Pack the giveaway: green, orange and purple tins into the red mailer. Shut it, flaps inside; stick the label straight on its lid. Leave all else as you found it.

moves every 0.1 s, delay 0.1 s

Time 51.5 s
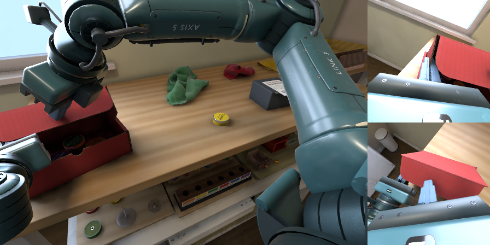C536 R443547322438576519529500596000e546512339 L417561316437525573575495566002e388533238 E463536

R504491496
R504491496 L500499500501500500526
R503495497
L500501500
hold
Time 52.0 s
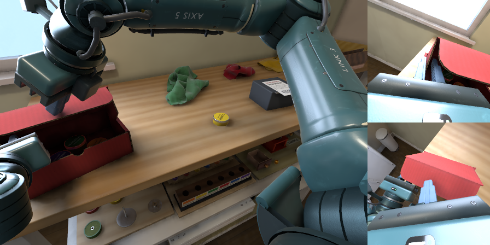C536 R444543321438576519529500596000e547510337 L417560316437524574575494566019e388533238 E463536

hold
hold
L501500499
L503499496499501500500e499494498
L506498491499502501500e501488498
L511496483498503502500e504477498
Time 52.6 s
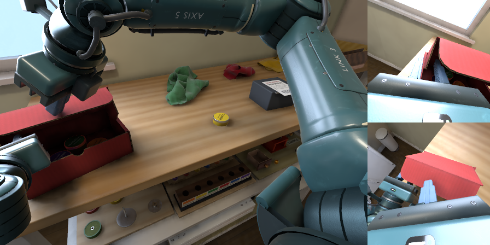C536 R444544321438576519529500596000e547509337 L417560315437524574575495565028e388532238 E463536

L515495478497504503500e506472498
L513495481498504503500e506476498
L508498488499502502500e503485499
L504499494e503492501
hold
